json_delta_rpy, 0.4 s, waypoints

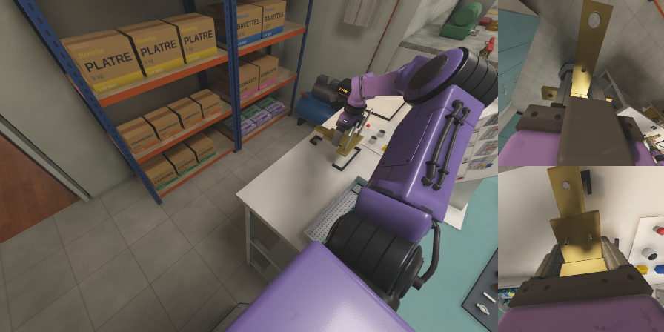R 337 -717 84, 1 0 -100, 8 -100 0, 72. L 521 317 316, 0 0 -100, 51 -86 0, 34. Base. Head -40 49. Camera 111 -52 600, 51 -42 -75, -64 -77 0

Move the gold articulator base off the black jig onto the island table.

{"right": {"position": {"x": 40.1, "y": 158.6, "z": 41.6}, "rotation": {"roll": 0.0, "pitch": 0.5, "yaw": -3.8}, "grip": 0.60}, "left": {"position": {"x": -0.6, "y": 1.7, "z": 0.6}, "rotation": {"roll": -0.1, "pitch": -0.1, "yaw": 0.0}, "grip": 0.27}, "head": {"pan": 0.1, "tilt": 0.0}}
